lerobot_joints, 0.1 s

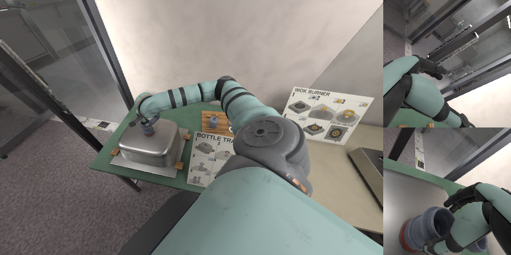R joints 58 58 -65 107 62 -84 100, 521 -208 221, 0 0 -100, 99 -13 0, 60, tips 13 2 104, 18 76 106, 3 75 105. L joints 15 33 -6 131 47 -54 131, 481 149 432, 43 -90 10, -88 -39 27, 81, tips 13 10 103, 18 -89 104, 3 -89 105. Torso joints 324. Base. Head -46 49. Camera 73 -56 709, 42 -47 -78, -72 -70 4
{"right_j1.pos": 58.2, "right_j2.pos": 57.6, "right_j3.pos": -64.7, "right_j4.pos": 107.3, "right_j5.pos": 62.4, "right_j6.pos": -84.5, "right_j7.pos": 100.2, "right_grip.pos": 75, "right_thumb_x.pos": 12.8, "right_thumb_y.pos": 2.3, "right_thumb_z.pos": 104.5, "right_index_x.pos": 17.8, "right_index_y.pos": 75.6, "right_index_z.pos": 105.5, "right_middle_x.pos": 3.1, "right_middle_y.pos": 75.1, "right_middle_z.pos": 105.4, "left_j1.pos": 15.2, "left_j2.pos": 33.0, "left_j3.pos": -6.4, "left_j4.pos": 131.3, "left_j5.pos": 47.0, "left_j6.pos": -53.6, "left_j7.pos": 130.8, "left_grip.pos": 100, "left_thumb_x.pos": 12.7, "left_thumb_y.pos": 10.3, "left_thumb_z.pos": 103.3, "left_index_x.pos": 17.8, "left_index_y.pos": -89.0, "left_index_z.pos": 104.3, "left_middle_x.pos": 3.4, "left_middle_y.pos": -89.5, "left_middle_z.pos": 105.3, "t1.pos": 324.4, "forward.pos": 0.0, "left.pos": 0.0, "turn_left.pos": 0.0, "pan.pos": -46.0, "tilt.pos": 48.8}

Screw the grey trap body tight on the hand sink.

{"right_j1.pos": 57.7, "right_j2.pos": 59.1, "right_j3.pos": -64.4, "right_j4.pos": 107.4, "right_j5.pos": 62.0, "right_j6.pos": -78.6, "right_j7.pos": 92.0, "right_grip.pos": 73, "right_thumb_x.pos": 12.8, "right_thumb_y.pos": 3.7, "right_thumb_z.pos": 104.5, "right_index_x.pos": 17.8, "right_index_y.pos": 75.1, "right_index_z.pos": 105.5, "right_middle_x.pos": 3.2, "right_middle_y.pos": 74.8, "right_middle_z.pos": 105.4, "left_j1.pos": 15.2, "left_j2.pos": 32.9, "left_j3.pos": -6.4, "left_j4.pos": 131.4, "left_j5.pos": 47.0, "left_j6.pos": -53.7, "left_j7.pos": 130.8, "left_grip.pos": 100, "left_thumb_x.pos": 12.7, "left_thumb_y.pos": 10.2, "left_thumb_z.pos": 103.3, "left_index_x.pos": 17.8, "left_index_y.pos": -89.0, "left_index_z.pos": 104.3, "left_middle_x.pos": 3.4, "left_middle_y.pos": -89.5, "left_middle_z.pos": 105.3, "t1.pos": 324.5, "forward.pos": -0.1, "left.pos": -0.1, "turn_left.pos": 0.0, "pan.pos": -45.9, "tilt.pos": 48.8}
